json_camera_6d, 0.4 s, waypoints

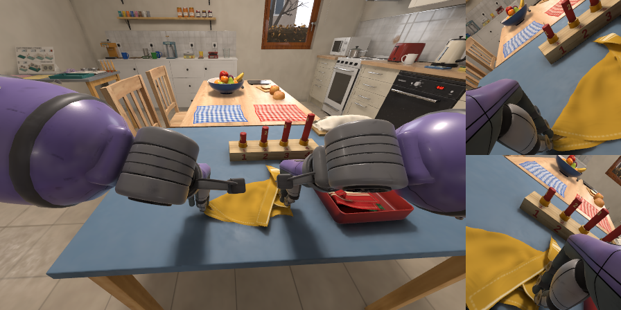R 125 102 381, 0 81 58, -5 -58 81, 0, tips 13 38 124, 21 47 124, 4 49 125, -12 50 121. L -67 109 372, 0 81 59, 6 59 -81, 0, tips 13 -37 125, 20 -49 125, 4 -46 124, -13 -47 122. Base. Camera 337, 0 -82 -57
{"right": {"position": [0.125, 0.102, 0.381], "rotation": [-0.999, 0.028, -0.042, -0.050, -0.579, 0.814], "gripper": 0.000, "thumb": [0.013, 0.038, 0.124], "index": [0.021, 0.047, 0.124], "middle": [0.004, 0.049, 0.125], "ring": [-0.012, 0.050, 0.121]}, "left": {"position": [-0.067, 0.109, 0.372], "rotation": [0.998, -0.034, 0.047, 0.058, 0.586, -0.808], "gripper": 0.000, "thumb": [0.013, -0.037, 0.125], "index": [0.020, -0.049, 0.125], "middle": [0.004, -0.046, 0.124], "ring": [-0.013, -0.047, 0.122]}, "base": [0.000, 0.000, 0.000]}

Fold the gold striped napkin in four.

{"right": {"position": [0.125, 0.089, 0.372], "rotation": [-0.999, 0.028, -0.041, -0.050, -0.578, 0.814], "gripper": 0.000, "thumb": [0.015, 0.042, 0.123], "index": [0.021, 0.048, 0.125], "middle": [0.004, 0.049, 0.125], "ring": [-0.012, 0.050, 0.121]}, "left": {"position": [-0.067, 0.096, 0.363], "rotation": [0.998, -0.033, 0.048, 0.058, 0.585, -0.809], "gripper": 0.000, "thumb": [0.016, -0.056, 0.119], "index": [0.019, -0.039, 0.121], "middle": [0.004, -0.045, 0.124], "ring": [-0.013, -0.047, 0.122]}, "base": [0.000, 0.000, 0.000]}
